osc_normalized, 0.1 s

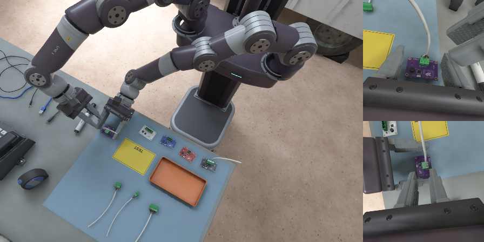R 548 -302 79, 1 54 -84, 100 -3 -1, 24. L 552 -264 25, 90 -4 -44, -5 -100 1, 69. Camera 676 59 768, -38 -12 -92, -47 88 8

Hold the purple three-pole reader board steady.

[0.007, 0.048, -0.023, 0.000, 0.000, 0.000, 0.50, 0.000, 0.000, -0.015, 0.000, 0.000, 0.000, -0.47]
